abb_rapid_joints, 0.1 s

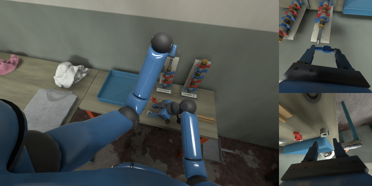R joints -13 3 107 41 -90 -59, 464 25 64, 11 70 -71, -99 17 0, 49. L joints -22 38 105 -10 -99 8, 673 11 317, 70 -11 -71, 15 99 0, 67. Torso joints 601. Base. Camera 100 16 756, 56 13 -82, 23 -97 0
T_ROB_R: MoveAbsJ [-13.4,3.3,107.2,40.7,-89.6,-59.4], vmax, fine, tool0;
T_ROB_R: g_MoveTo 49.3;
T_ROB_L: MoveAbsJ [-22.4,38.3,105.0,-9.6,-99.3,8.1], vmax, fine, tool0;
T_ROB_L: g_MoveTo 67.0;
Set_torso [601.5];
Set_base [0.0,0.0,0.0];

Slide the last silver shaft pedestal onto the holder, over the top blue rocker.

T_ROB_R: MoveAbsJ [-13.5,3.4,107.2,40.7,-89.5,-59.3], vmax, fine, tool0;
T_ROB_L: MoveAbsJ [-26.0,41.5,98.5,-14.8,-97.1,13.5], vmax, fine, tool0;
T_ROB_L: g_MoveTo 59.2;
